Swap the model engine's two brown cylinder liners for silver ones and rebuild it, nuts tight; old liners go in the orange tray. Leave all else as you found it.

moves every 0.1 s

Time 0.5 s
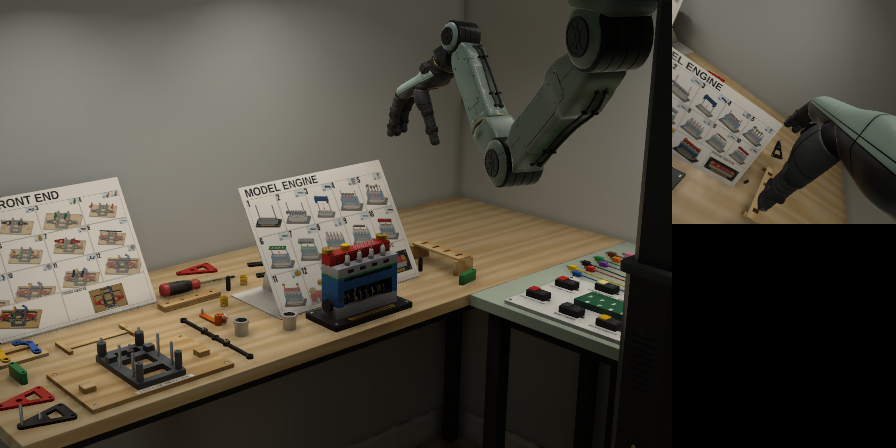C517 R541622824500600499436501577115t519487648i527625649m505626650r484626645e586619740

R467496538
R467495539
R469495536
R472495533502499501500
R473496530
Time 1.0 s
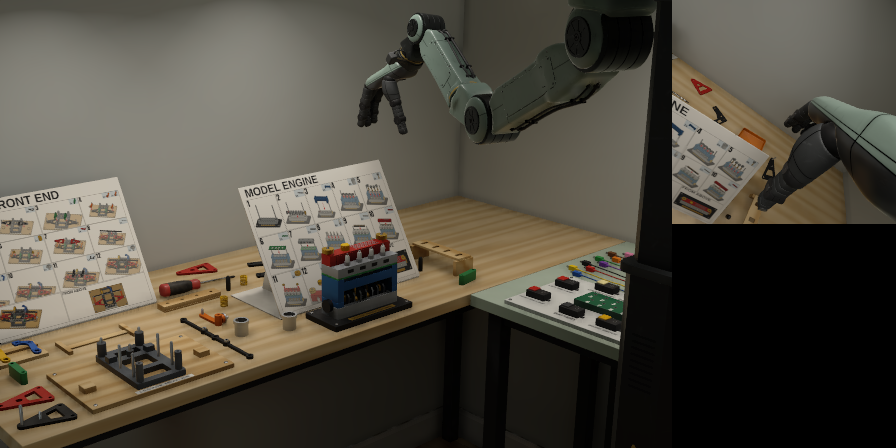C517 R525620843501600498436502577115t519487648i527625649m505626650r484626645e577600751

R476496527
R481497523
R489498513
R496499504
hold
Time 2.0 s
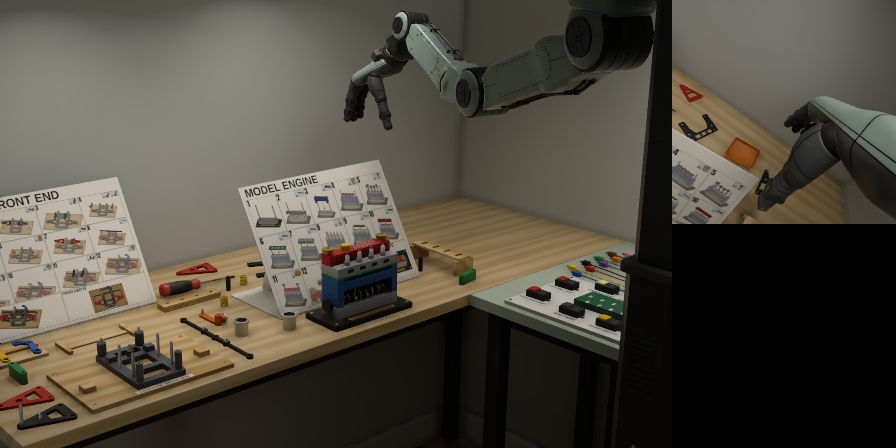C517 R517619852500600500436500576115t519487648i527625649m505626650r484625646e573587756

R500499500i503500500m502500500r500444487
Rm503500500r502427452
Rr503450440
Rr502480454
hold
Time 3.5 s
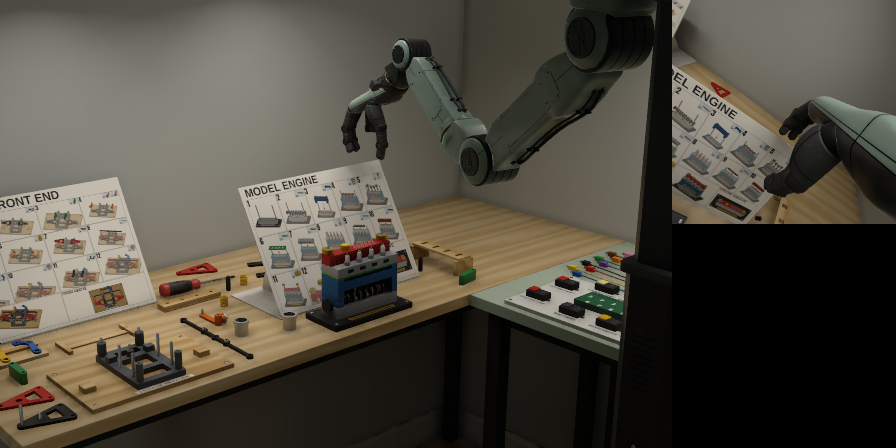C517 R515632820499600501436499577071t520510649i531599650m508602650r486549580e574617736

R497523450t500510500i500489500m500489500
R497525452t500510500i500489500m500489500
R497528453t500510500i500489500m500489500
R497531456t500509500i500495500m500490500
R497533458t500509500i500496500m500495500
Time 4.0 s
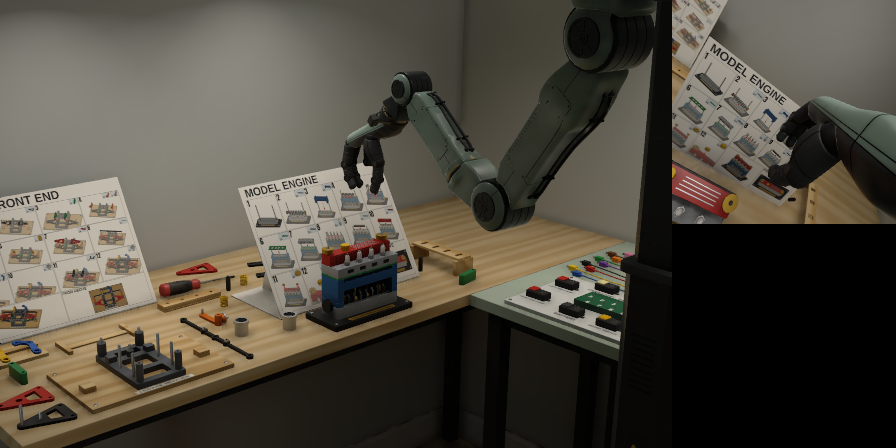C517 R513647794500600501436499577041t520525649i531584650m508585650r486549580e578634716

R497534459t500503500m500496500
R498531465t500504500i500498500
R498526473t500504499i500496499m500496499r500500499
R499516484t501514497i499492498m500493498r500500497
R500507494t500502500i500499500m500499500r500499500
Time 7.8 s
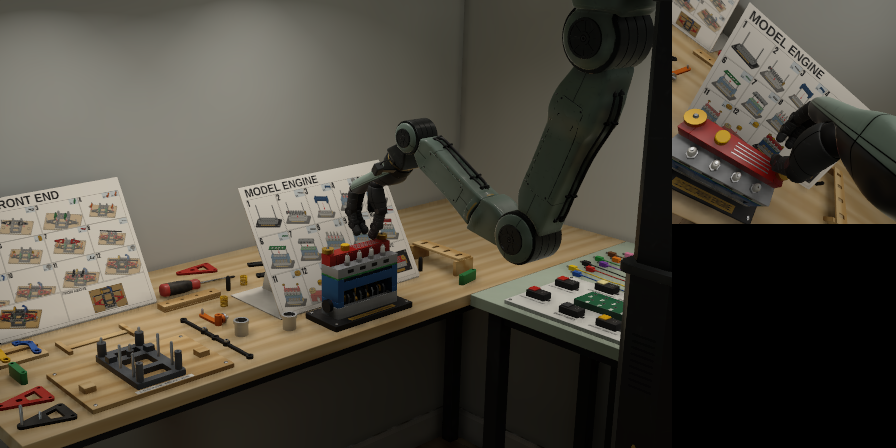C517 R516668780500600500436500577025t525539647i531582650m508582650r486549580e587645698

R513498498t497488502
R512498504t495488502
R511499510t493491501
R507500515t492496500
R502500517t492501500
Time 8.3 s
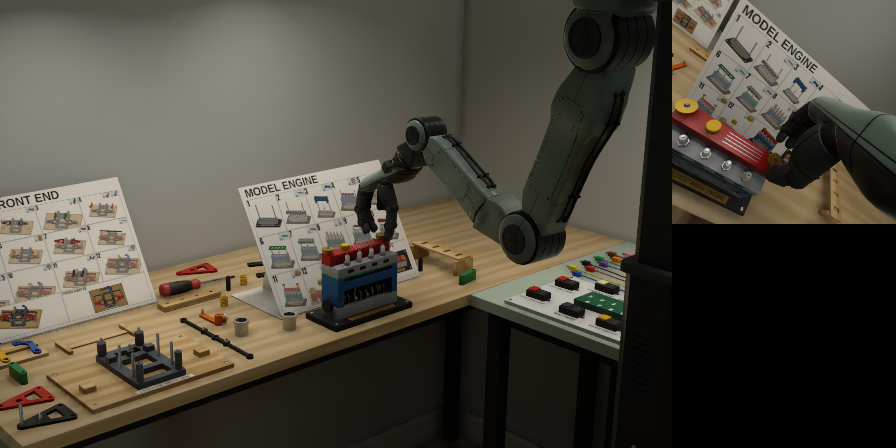C517 R521667783500600500436500577044t521519650i531582650m508582650r486549580e589645698

R496500515t493506499
R491500512t496511499
R488501507t500513499
R487500501t505514499
R488501493t509512499
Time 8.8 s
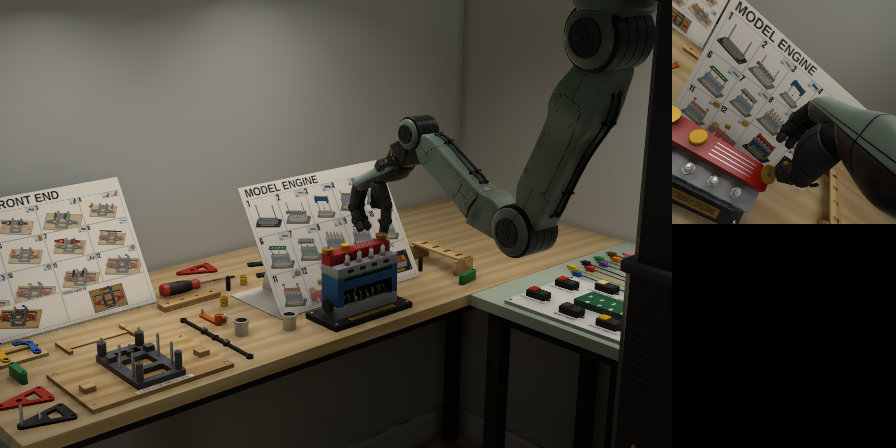C517 R517667787500600500436500577033t509531648i531582650m508582650r486549580e586643702

R491501488t511508500
R495501484t513502501
R499501483t512495502
R506501486t508491502
R511500492t503489502
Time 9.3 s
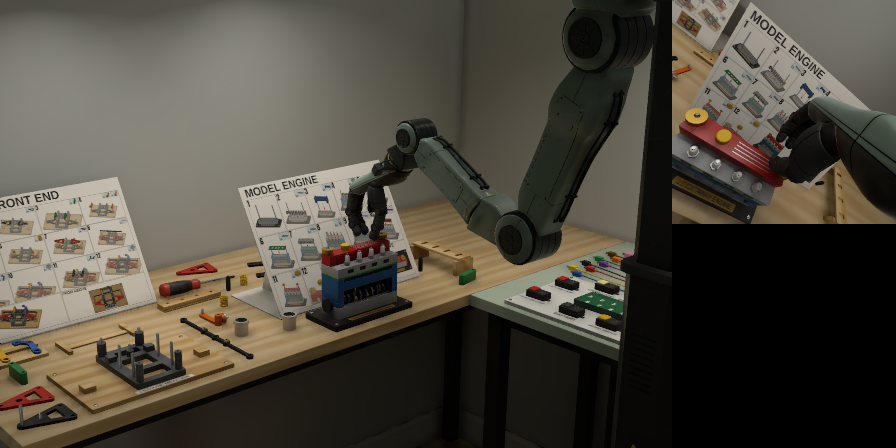C517 R516668779500600500436500577028t526535648i531582650m508582650r486549580e587645698

R512498499t499492501
R511498505t496493501
R508499510t494496501
R506499514t492499500
R502499516t491503499
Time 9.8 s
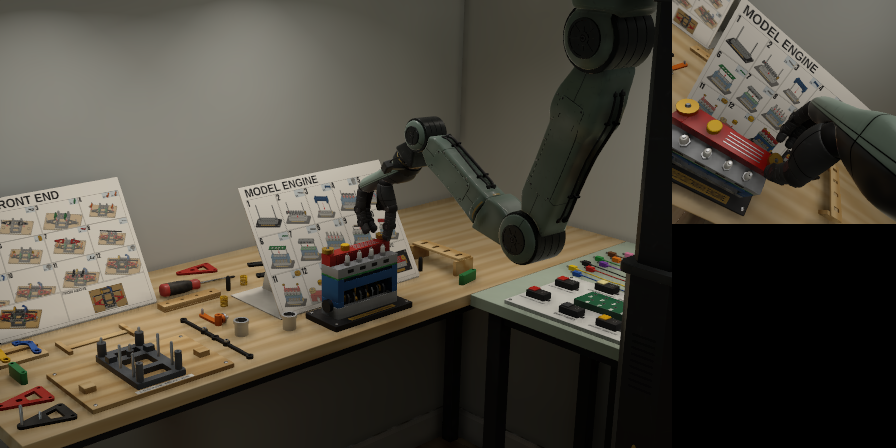C517 R521667782500600500436500577044t524519650i531582650m508582650r486549580e589645698

R497499516t491508498
R491500513t494513498
R487501508t499515498
R486501500t504514499
R487501493t507511499
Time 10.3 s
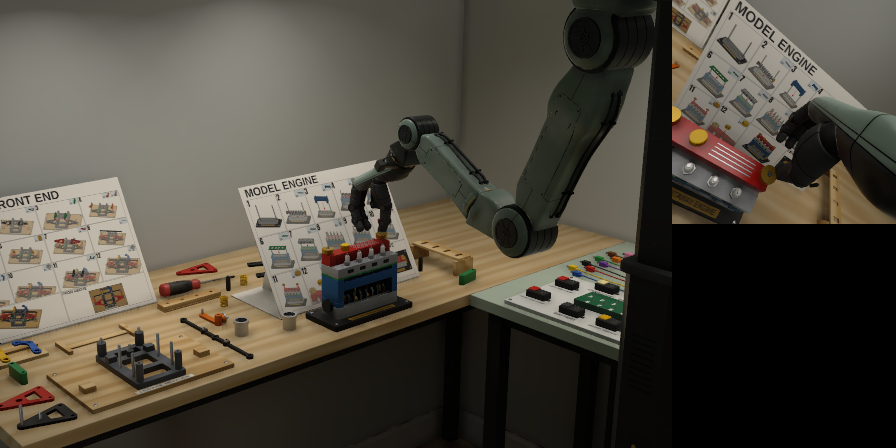C517 R517668787500600500436500577032t511531647i531582650m508582650r486549580e586643702

R491501488t509506500
R496501485t509500501
R501501485t508495502
R505501487t505490503
R510500492t502487503
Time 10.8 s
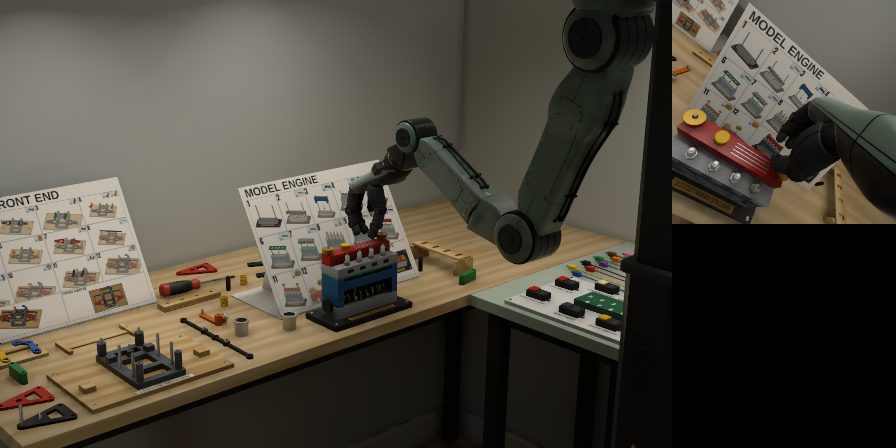C517 R516667780500600500436500577024t525539647i531582650m508582650r486549580e587645698

R512499497t498486502
R512499504t496488502
R511499509t494491501
R507499514t492496500
R502499516t492501499
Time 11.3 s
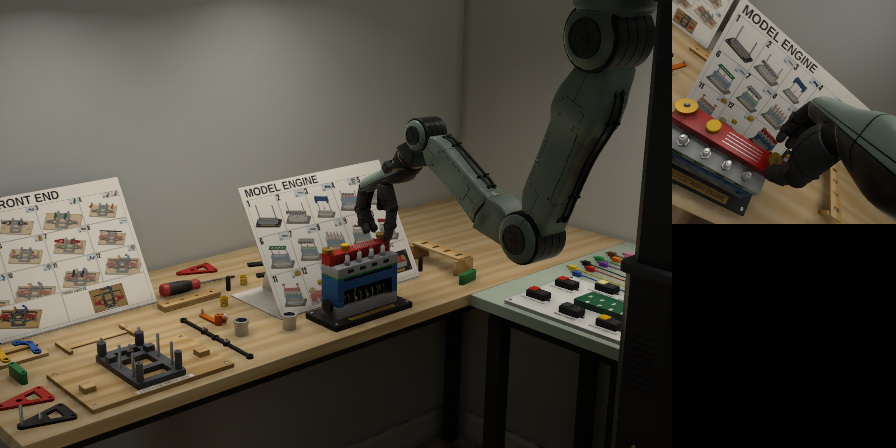C517 R521667783500600500436500577044t522519650i531582650m508582650r486549580e589645698

R496500515t492506499
R491500512t495511499
R488501507t499513499
R486501501t504514499
R487501494t508512499
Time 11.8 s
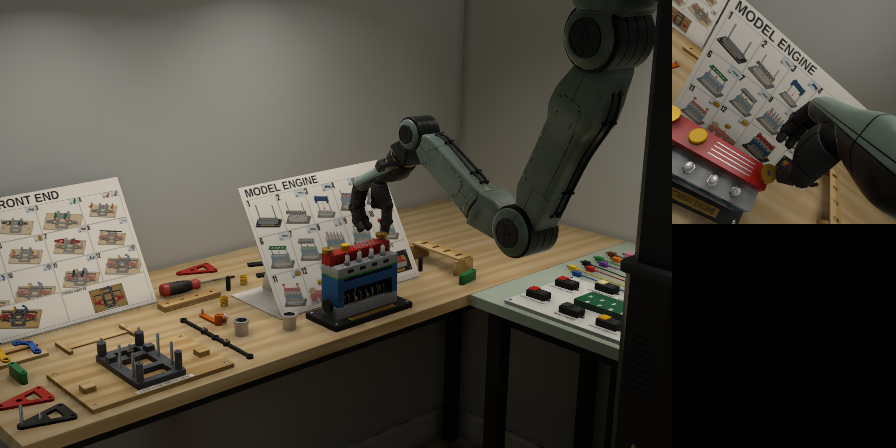C517 R517668787500600500436500577033t510530648i531582650m508582650r486549580e586643702

R490501488t511509499
R494501484t512502500
R499502483t511496502
R506501486t507491503
R510500491t503489503
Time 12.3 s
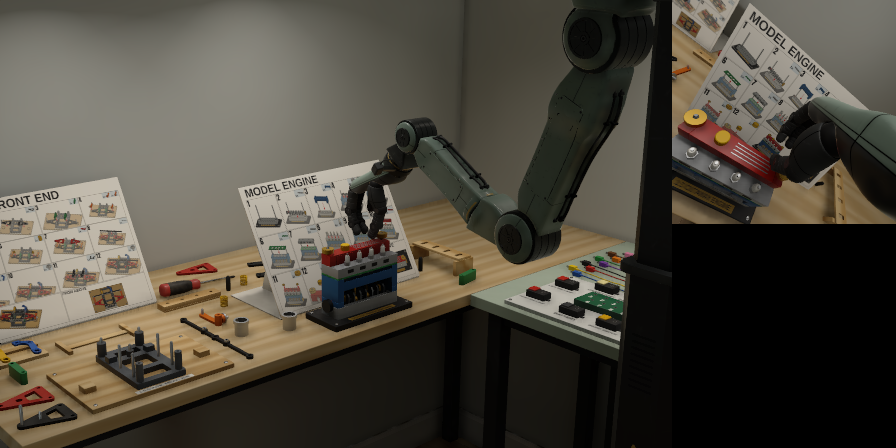C517 R516667780500600500436500577026t526537648i531582650m508582650r486549580e587644698

R512500498t499489502
R511498504t497492501
R509499509t494494501
R507499513t492497500
R503499516t491501499
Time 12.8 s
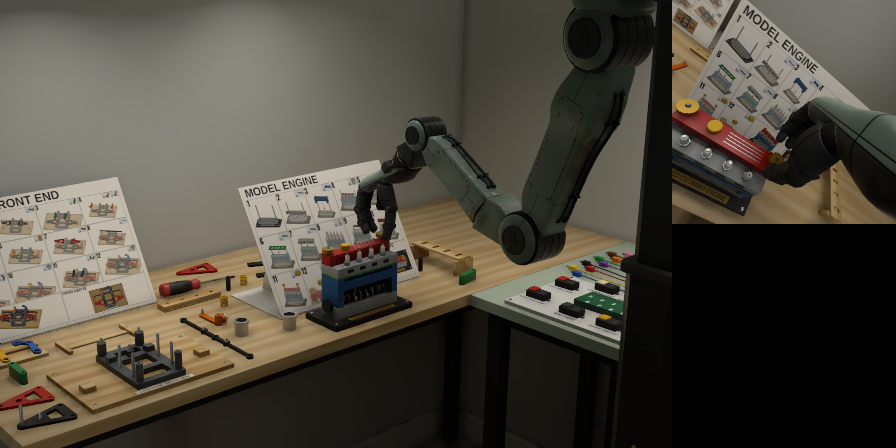C517 R520667782500600500436500577042t526521650i531582650m508582650r486549580e589645698

R497500516t491507499
R492500513t494512499
R488501508t498515498
R486501501t503514498
R486501494t506511499
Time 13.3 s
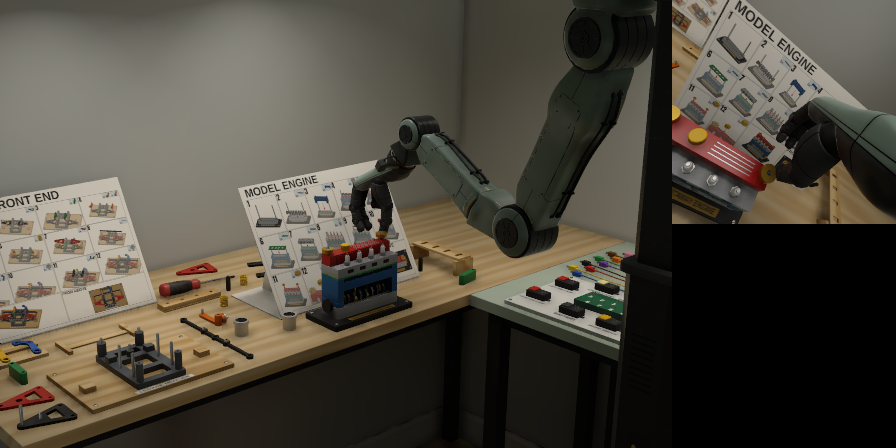C517 R517668787500600500436500577030t512533647i531582650m508582650r486549580e586643702

R490501488t509507500
R495501485t508500501
R501501484t507494502
R506501486t504490502
R510500492t501488502
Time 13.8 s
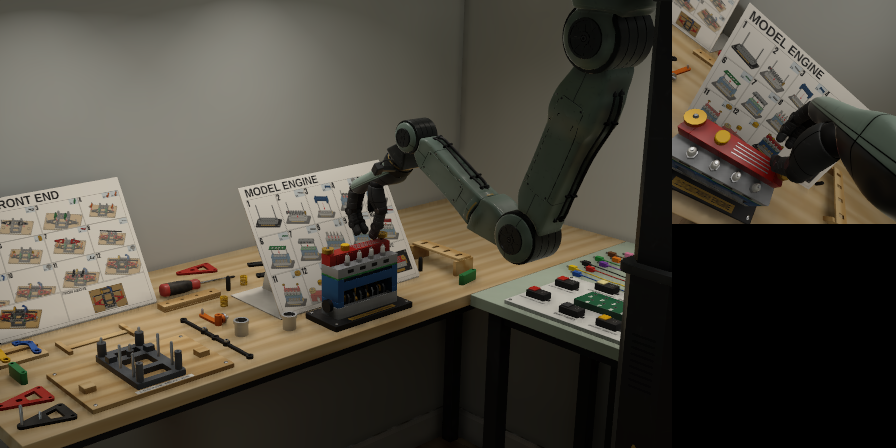C517 R516668780500600500436500577027t524536648i531582650m508582650r486549580e587645698

R512499498t498489502
R511498504t496492501
R509499508t495497500
R505499507t495500500
Rt495504500
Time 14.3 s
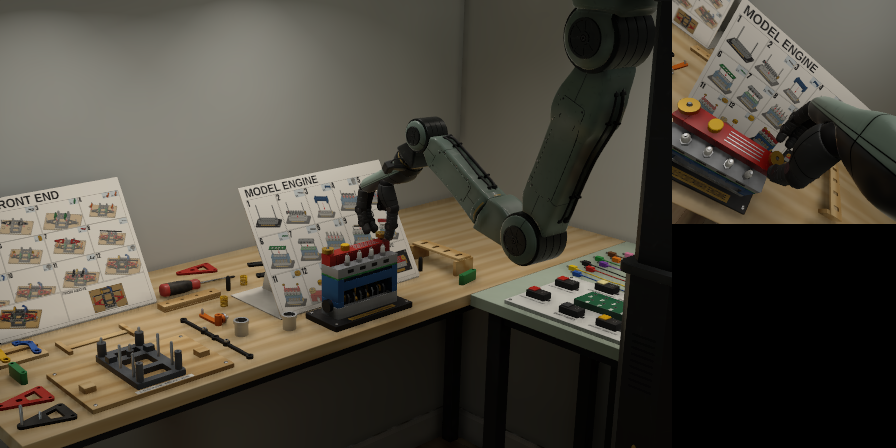C517 R521667781500600500436500577041t521522649i531582650m508582650r486549580e589645697

Rt497507499
Rt499508499
Rt501508499
R499499505t502509499
R499499511t503509499
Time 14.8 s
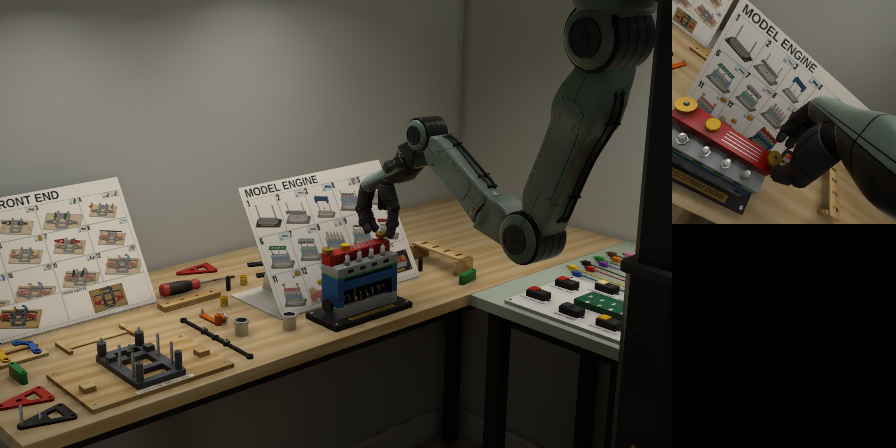C517 R521667783500600500436500577038t515525649i531582650m508582650r486549580e589645698

R496500514t504510499
R491501512t506510499
R488501507t507509499
R487501501t507504499
R488502494t506500500
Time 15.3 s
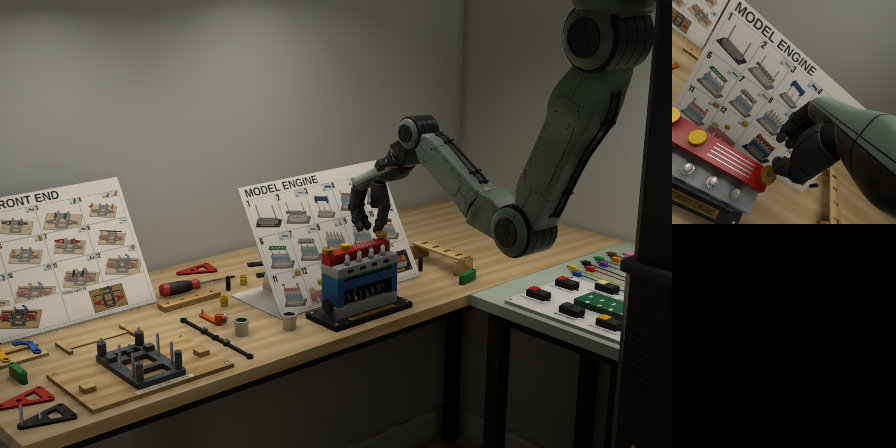C517 R516667787500600500436500577025t520538647i531582650m508582650r486549580e586643702

R491502489t504497501
R495502487t502494501
R500501486t500492502
R505501487t498491502
R509500490t496491502
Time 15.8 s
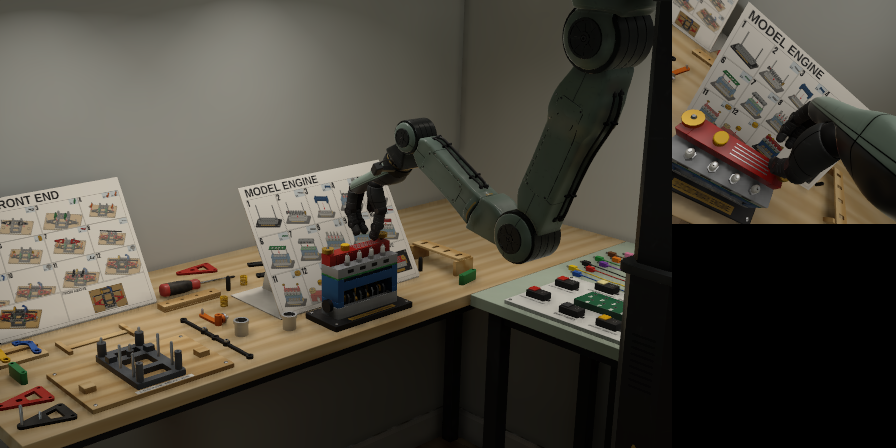C517 R515668781500600500436500577029t524534648i531582650m508582650r486549580e587644698

R515499492t495493501
R520498494t495495500
R516499496t496498500
Rt499501500
Rt500503500
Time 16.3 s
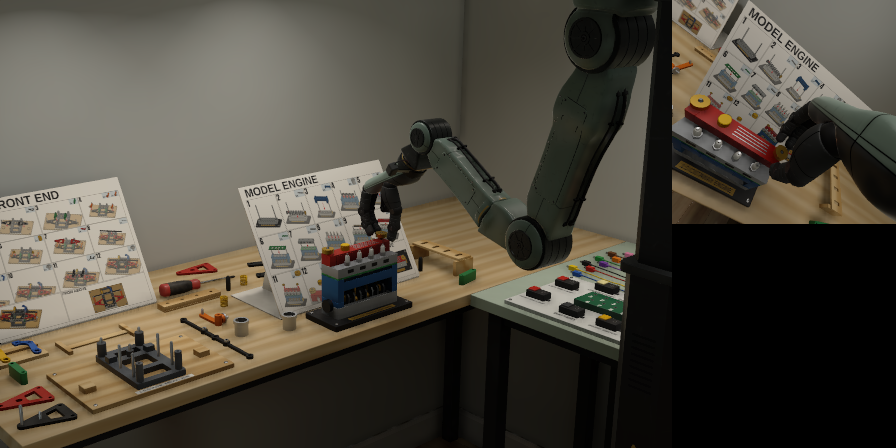C517 R522667778499600500436499577036t519527649i531582650m508582650r486549580e591646694

R499500500
Rt500503499i500499500m500499500
Rt500505500i500496500m500496500
Rt500506500i500495500m500495500
Ri500495500m500495500
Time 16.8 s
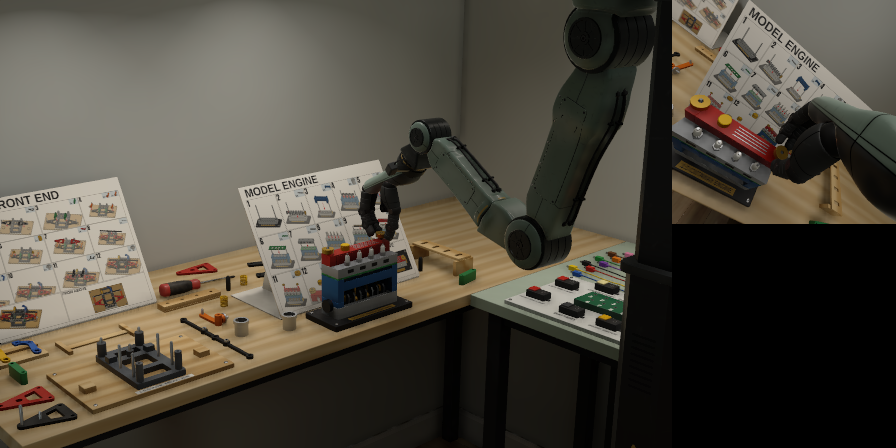C517 R522667778500600500436500577025t519534649i531578650m508578650r486549580e591646695

Rt500505500i500495500m500495500
Rt500505500i500495500m500495500
Rt500502500i500495500m500495500
Rt500500499i500495500m500500499
Rt500504499i500499500m500498499
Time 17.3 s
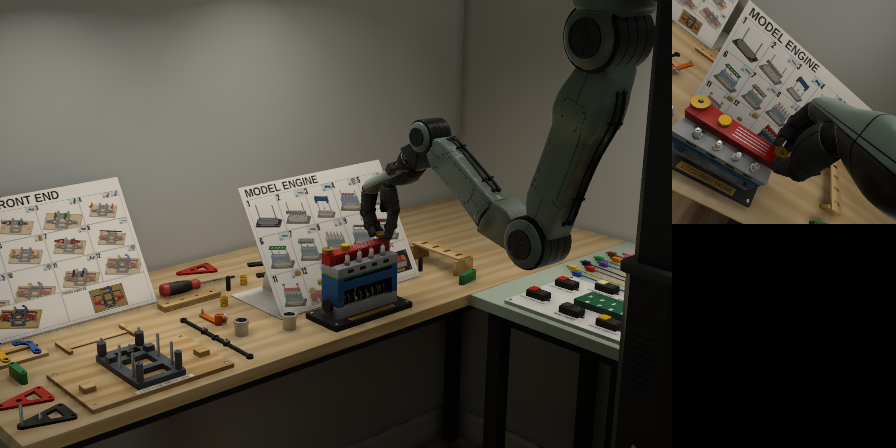C517 R522667778500600500436500577019t519535649i531572651m508575650r486549580e591646695

Rt501510498i500498499m500496499r500500498
Rt501513497i499497498m500494498r500500496
R501499500
R500497500i499496499r500500496
R500495500r500500497
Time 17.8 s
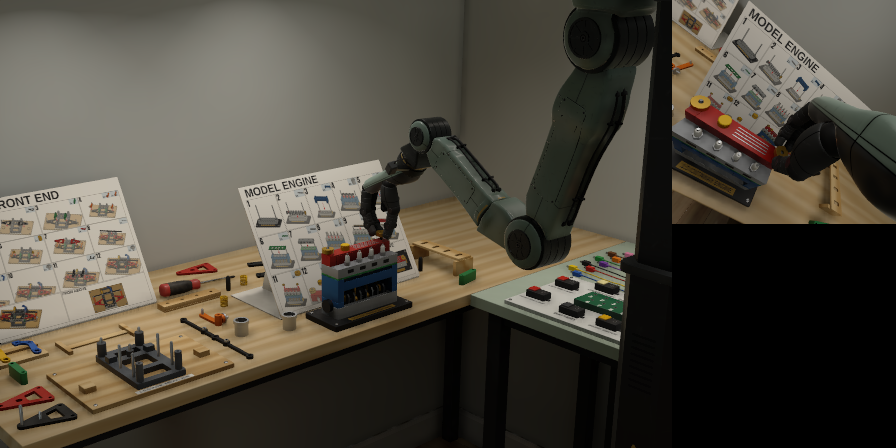C517 R522666778500600500436500577017t520538649i531573650m508575650r486549575e591646695

R500494500r500500497
R500494500i499495498r500501497
R500493500
R500495500r500501497
Rm499494498r500501497
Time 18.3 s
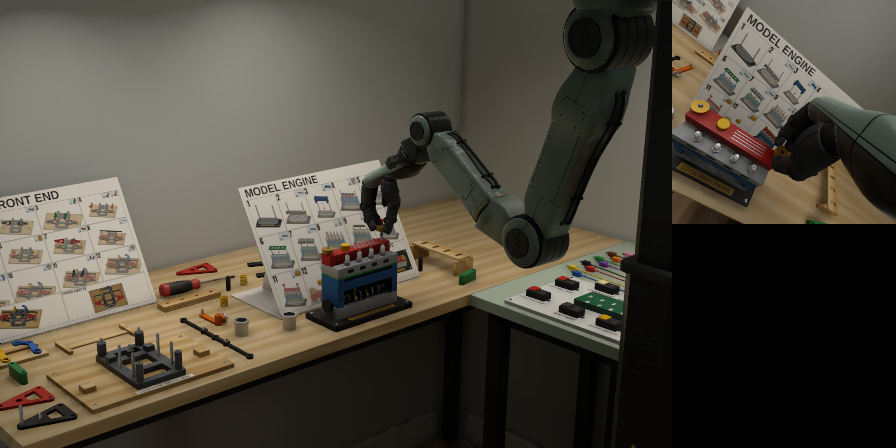C517 R522664778500600500436500577016t520538649i530573650m508575650r486550570e590646696

Rr500501497
Rr500501498
R500499500
R501496501
R503491501
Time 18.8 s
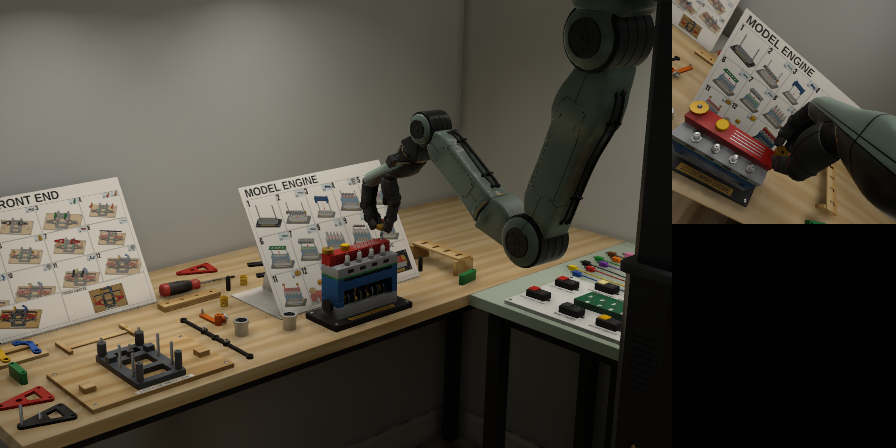C517 R522663778500600500436500577016t520538649i530573650m508575650r486551568e590646696

R510496504
R520506508
R527519511
R529532511
R527542510t500512497m500493497r500501500
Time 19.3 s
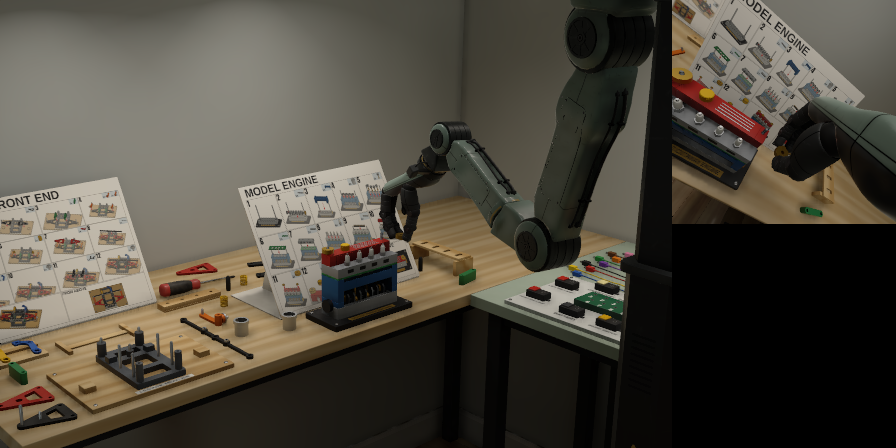C517 R535672783500600500436500577016t520538649i530573650m508575650r486551568e595647694

R522546509t500514497i499494499m500492497
R518548508t500514496
R517550507
R513546506
R508539503
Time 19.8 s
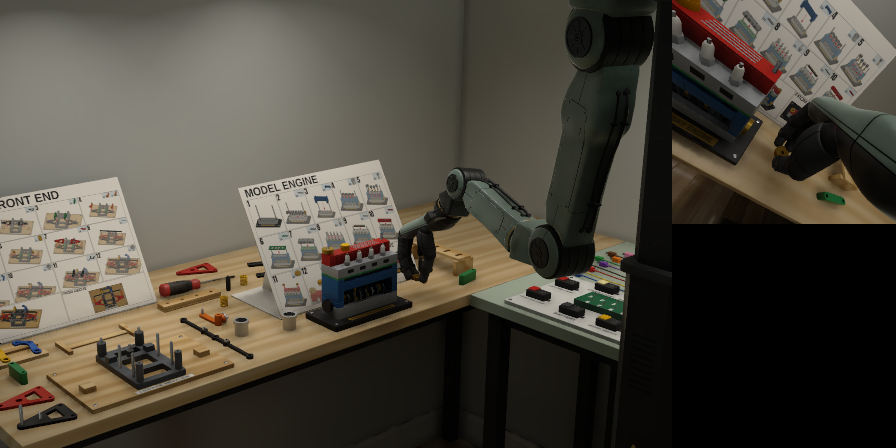C517 R544698787500600499436500577016t519538649i530572650m508575650r486552568e601649689

R503528501
R500516500
R499508500
R500506500
hold
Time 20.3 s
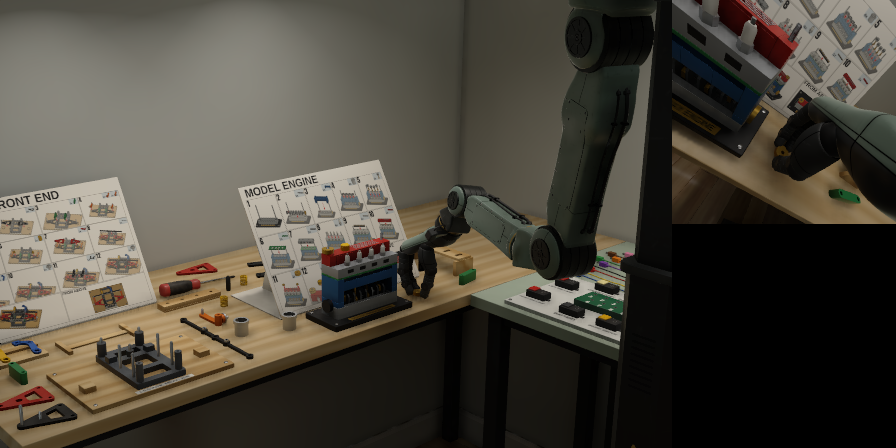C517 R544705787500600500436500577016t519538649i530572650m508575650r486552568e602649688

R500501500
hold
hold
Rt501509498i500496499m500495498
Rt500502500i500499500m500499500
Rt500499500i500501500m500501500
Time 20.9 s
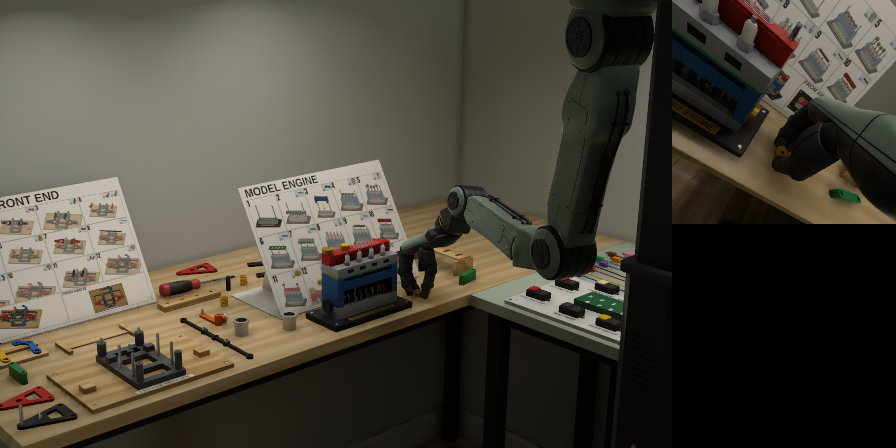C517 R544705787500600500436500577017t519538649i531573650m508575651r486552568e602649688

hold
Rt500499500i500501500m500501500
Rt500499500i500501500
Rt500496500i499504500m500504500
Rt500492499i500508499m500507499r500498504
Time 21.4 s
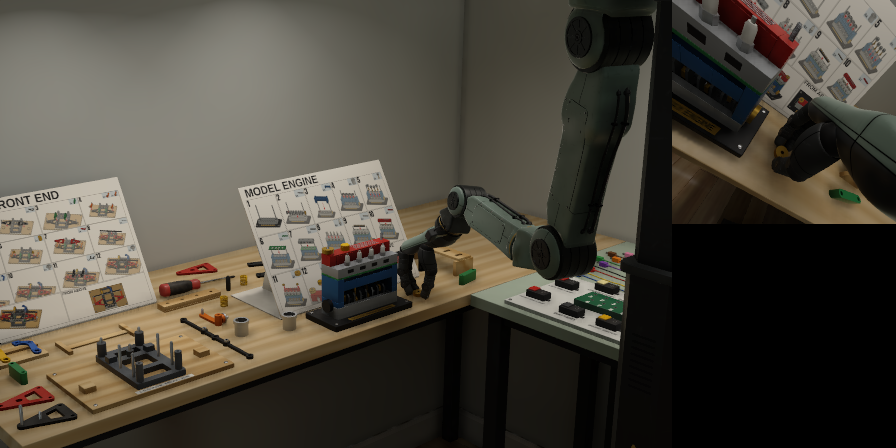C517 R544705787500600500436500577021t519536649i531575651m508578651r486552568e602649688

Rt501491500m500509499r500499506
Rt501493500m500504500r500499506
Rt501498500m500499500r500499506
Rr500498505
R500497500t500501500r500498505
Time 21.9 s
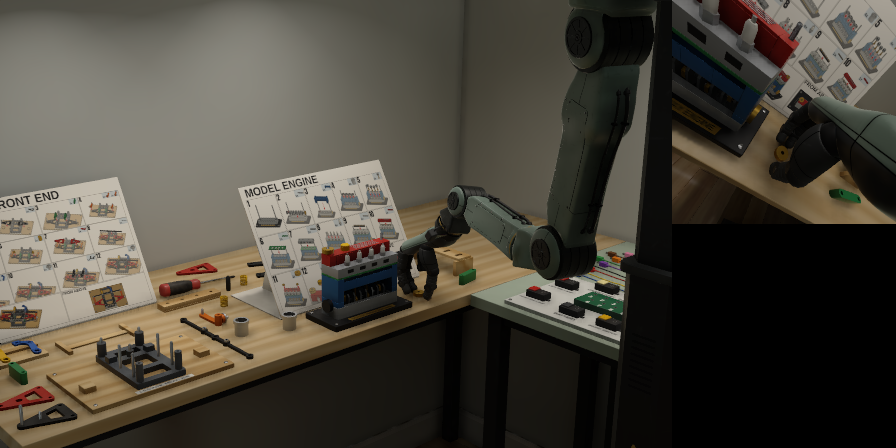C517 R544705787500600500436500577035t520528649i531582650m508583650r486549577e602649688

R500489500t500502500
R500480499
R500470494
R500462489
R498456485
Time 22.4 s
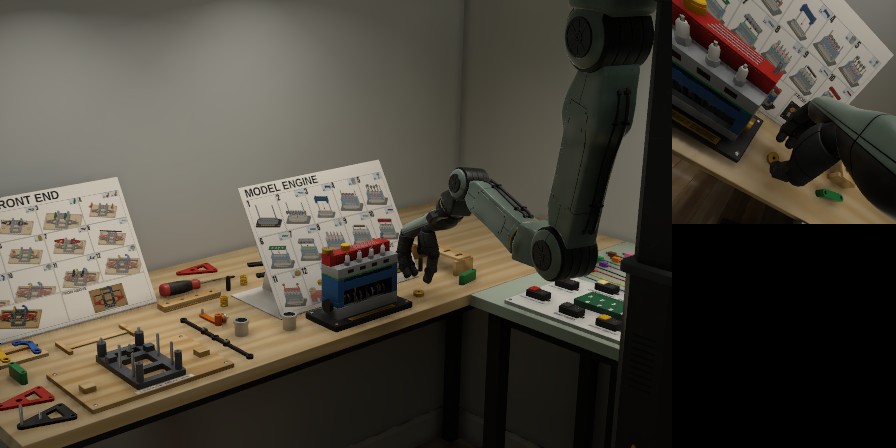C517 R544695785500600500436499577033t520530649i531582650m508582650r486548580e602650687

R495453482
R491452480
R485454480
R478458479
R471464478
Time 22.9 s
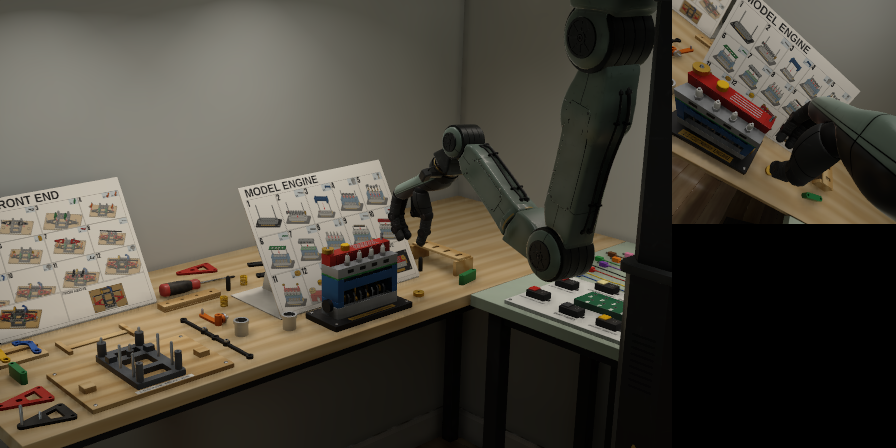C517 R537667774500600501436499577033t520530649i531582650m508582650r486548580e599649687

R463473478
R456482477
R453490478
R452497479
R451501480
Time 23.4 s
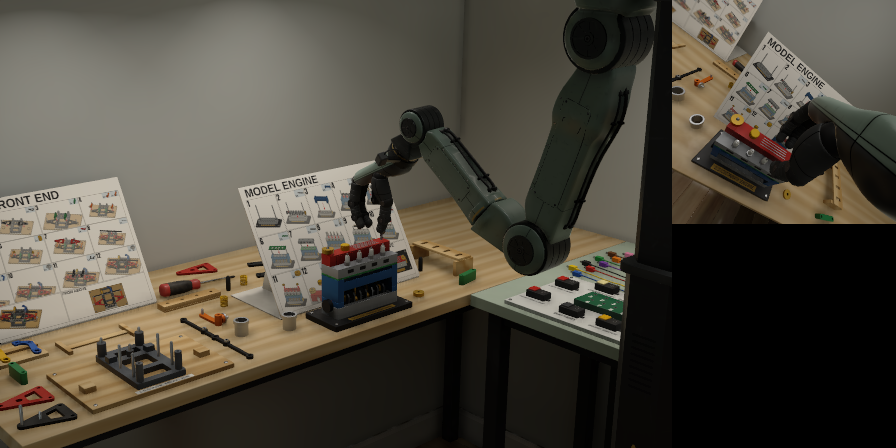C517 R514658762500600500436500577033t520530649i531582650m508582650r486548580e588647690

R453504480
R457506482
R465508486
R479511492
R491513497
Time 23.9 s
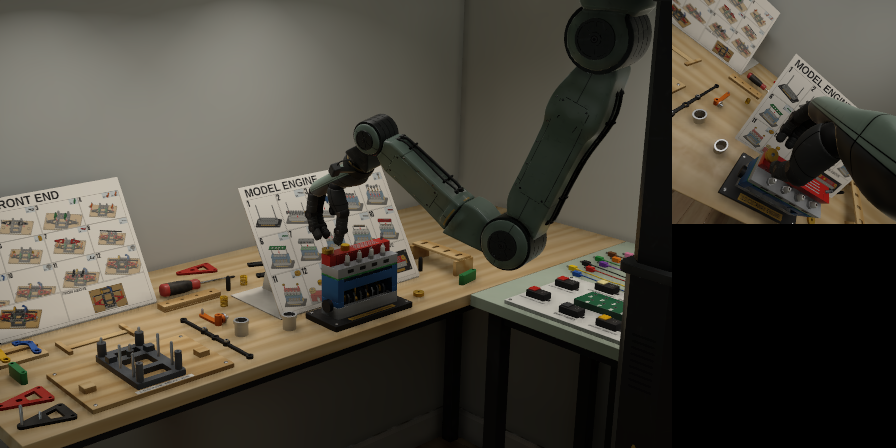C517 R493662754501600500436500577033t520530649i531582650m508582650r486548580e579644690

R498514499
R501513500
hold
R500501500
hold
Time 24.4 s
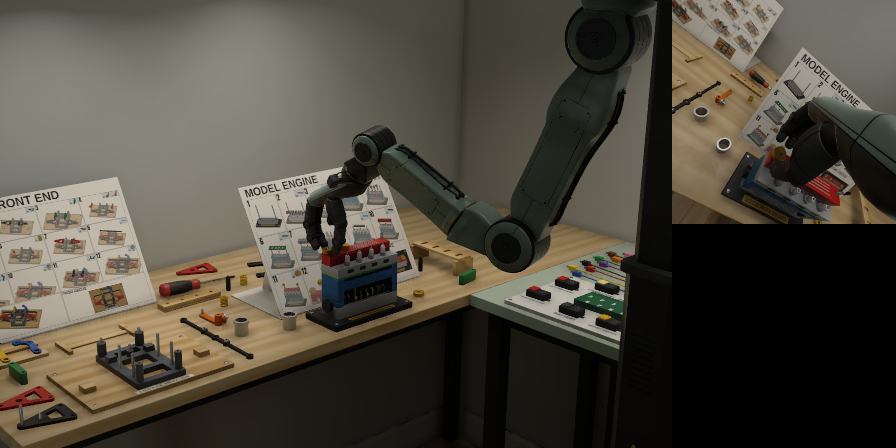C517 R493667753500600500436500577033t520530649i531582650m508582650r486548580e580645689

hold
R497499510
R494498520
R494499521
R494501517
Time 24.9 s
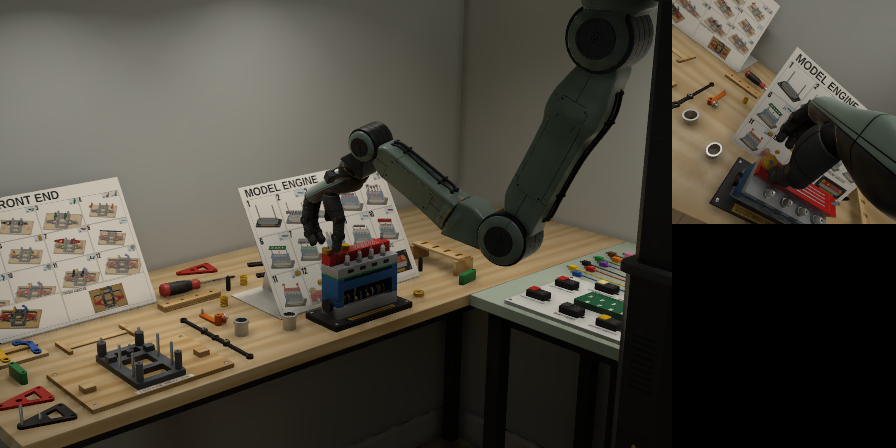C517 R491666759500600500436500577042t519521649i531582650m508582650r486548580e578643693

R491502512t501511499
R488503507t503513499
R487504500t505513499
R488504493t507509499
R492503487
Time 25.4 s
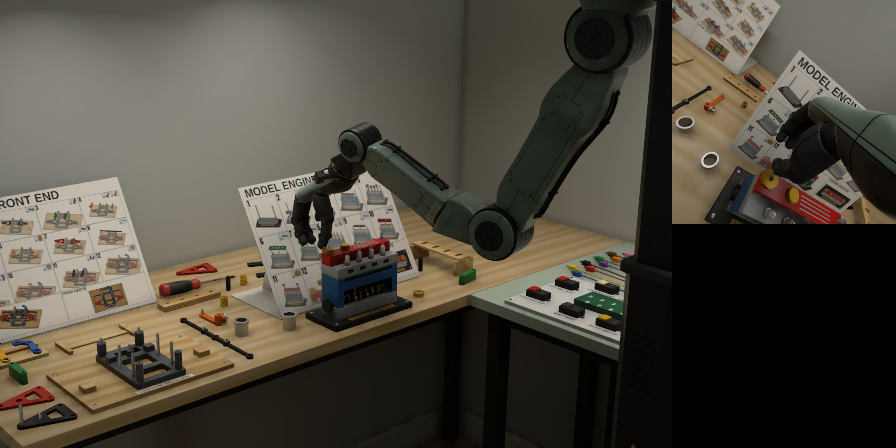C517 R486667762500600500436500577028t518535648i531582650m508582650r486548580e574641695

R496501485t503499500
R502500486t501495501
R506500488t500492502
R510499492t499489502
R513499496t497488502
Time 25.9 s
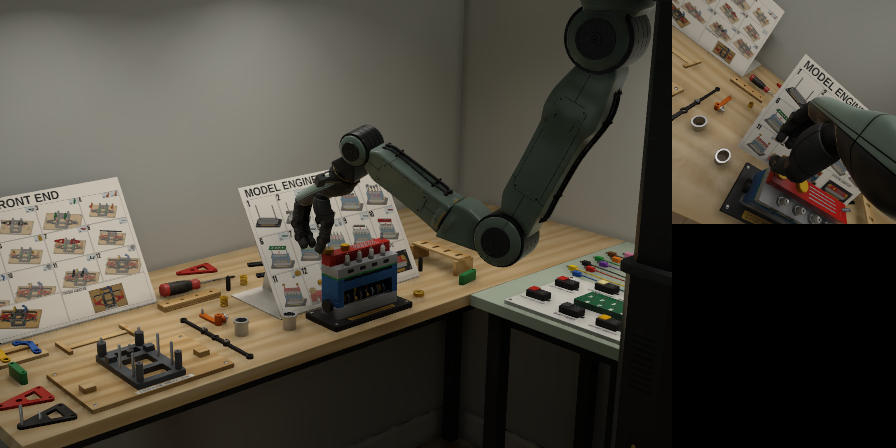C517 R486667755499600500436499577026t525537648i531582650m508582650r486548580e576643691

R513499503t494488502
R512500509t493489501
R509500514t491493501
R504501517t491499500
R498502516t492505499
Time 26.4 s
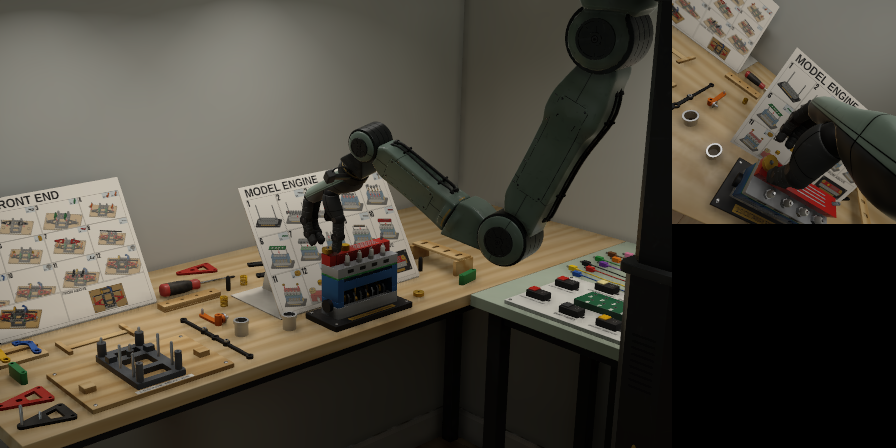C517 R491666760500600500436500577045t517518650i531582650m508582650r486548580e578643692

R493502513t496510499
R489502507t500512499
R487502501t504512499
R488502494t507511499
R491502489t509507499
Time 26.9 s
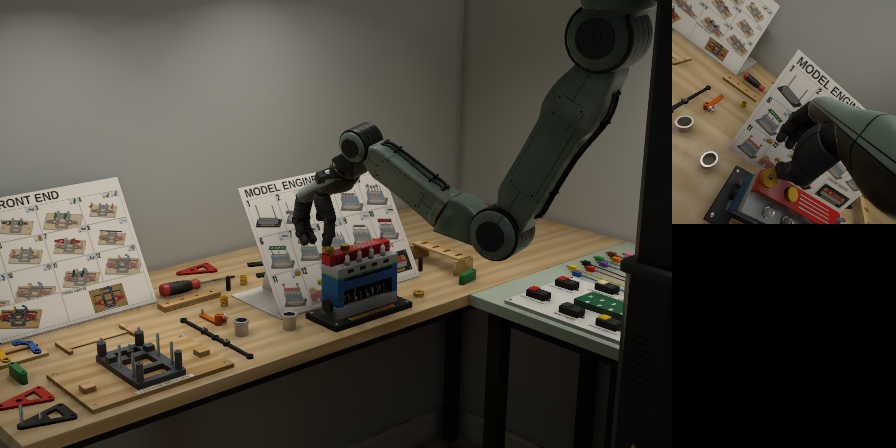C517 R486667762500600500436500577027t512536647i531582650m508582650r486548580e574641695

R495501485t510501500
R500500484t508496501
R506501486t506492502
R510500490t503489503
R513499497t499488503
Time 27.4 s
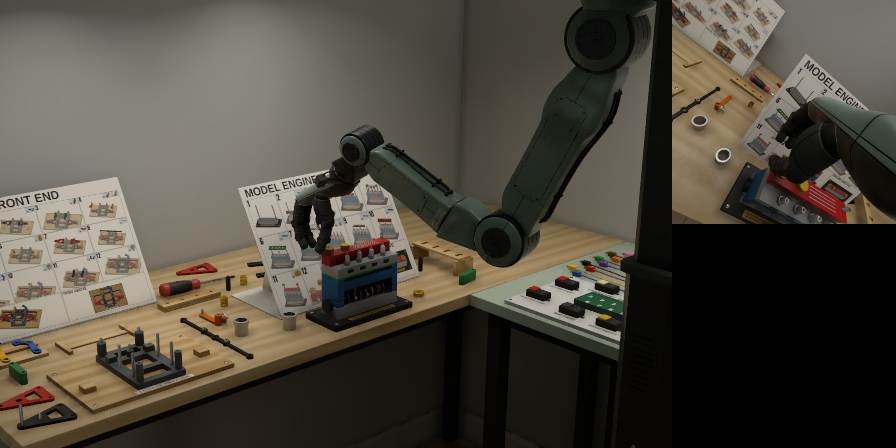C517 R487667755499600500436499577028t526535648i531582650m508582650r486548580e576643691

R513499503t496489502
R511499509t494491501
R508500514t491494501
R503500516t490500500
R498500517t490506499
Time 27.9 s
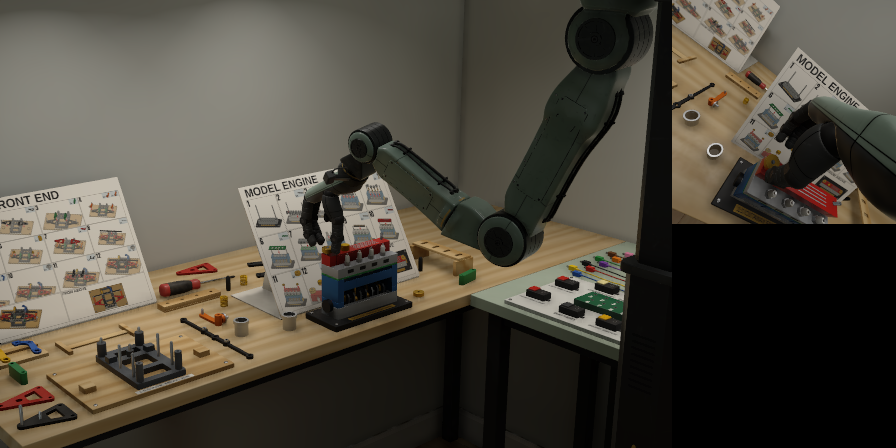C517 R491667758500600500436500577046t522517650i531582650m508582650r486548580e578643692

R493501514t493512498
R489502508t499515498
R487501501t503514499
R487501494t506511499
R491501488t508507500
